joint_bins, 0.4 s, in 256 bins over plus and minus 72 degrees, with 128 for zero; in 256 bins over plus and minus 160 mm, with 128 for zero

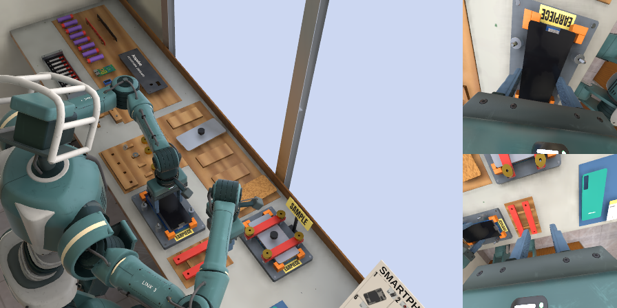R joints 125 73 -105 121 -72 101 -130, 353 -311 181, 1 -1 -100, -2 -100 1, 40. L joints 84 9 -89 108 85 -92 9, 333 -41 37, 0 1 -100, -100 0 0, 70. Torso joints 368. Base. Camera -154 -991 1545, 39 51 -77, 84 -55 5

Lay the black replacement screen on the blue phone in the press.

128 128 128 128 128 128 128 94 128 129 128 130 128 129 129 157 128 128 128 128
